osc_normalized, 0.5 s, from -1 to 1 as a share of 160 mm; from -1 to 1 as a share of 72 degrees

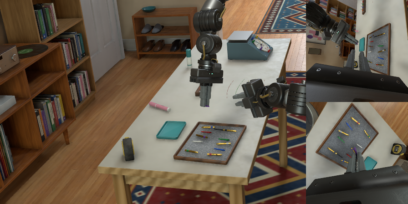R 542 -397 142, 28 17 -94, 95 5 29, 4. L 506 -236 198, 11 -93 -34, -13 33 -94, 14. Camera 1341 1045 878, -36 -85 -40, -89 43 -12

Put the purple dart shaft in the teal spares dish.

[0.247, -0.677, -0.291, -0.227, 0.042, 0.004, 1.00, 0.002, 0.002, -0.003, 0.088, -0.767, -0.275, 0.75]
